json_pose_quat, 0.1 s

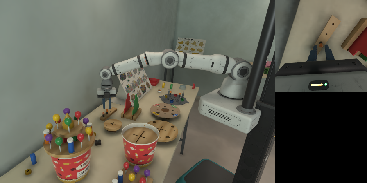R 584 548 69, 0 0 -100, -50 -86 0, 24. Base. Camera -346 1158 642, 67 -63 -39, -67 -74 4
{"arm": {"position": [0.584, 0.548, 0.069], "rotation": [0.001, -0.966, 0.260, -0.001], "gripper": 0.024}, "base": [0.000, 0.000, 0.000]}

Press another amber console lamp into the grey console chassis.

{"arm": {"position": [0.585, 0.548, 0.048]}}
